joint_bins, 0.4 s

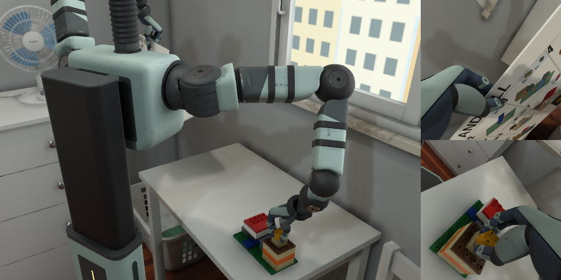R joints 104 56 -43 112 -60 -14 -131, 165 -384 101, -1 1 -100, 44 90 0, 20, tips 14 20 104, 22 50 104, 5 57 104, -9 36 47. L joints 167 26 4 98 19 -50 -58, 472 305 488, -22 15 -96, -79 55 26, 0, tips 14 -33 104, 21 -43 106, 5 -43 104, -9 -36 47. Torso joints 800. Base. Camera -627 -690 792, 75 50 -43, 55 -84 -1

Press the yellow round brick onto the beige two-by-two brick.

133 125 120 133 124 128 126 65 127 106 135 131 135 131 127 138 130 128 128 128 129 129 127 129 128 128 127 0 128 128 128 128 128 128 128 128 128 128 128 128 128 128 128 128
